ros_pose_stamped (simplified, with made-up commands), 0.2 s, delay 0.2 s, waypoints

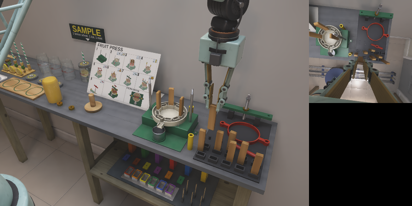R 664 -423 256, 0 -1 -100, -4 -100 1, 23. Camera -55 -586 737, 72 41 -56, 48 -88 -2
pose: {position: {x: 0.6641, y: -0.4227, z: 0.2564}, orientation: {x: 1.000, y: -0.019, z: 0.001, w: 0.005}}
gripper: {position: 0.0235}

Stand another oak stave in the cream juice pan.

pose: {position: {x: 0.6753, y: -0.3704, z: 0.2574}, orientation: {x: 0.999, y: -0.045, z: -0.002, w: 0.000}}
gripper: {position: 0.0203}
